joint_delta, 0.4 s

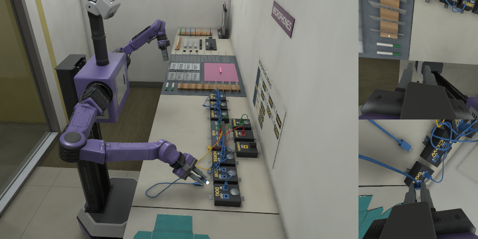R joints 122 94 44 113 -108 -41 -90, 545 -443 102, 71 4 -70, 49 68 54, 15. L joints 132 117 83 119 -19 -148 67, 310 490 264, 20 -22 -96, -6 -98 21, 28. Torso joints 726. Base. Camera 505 -1312 951, -5 84 -54, 100 6 0

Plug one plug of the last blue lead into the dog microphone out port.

R508468489466510516873485 B500500500
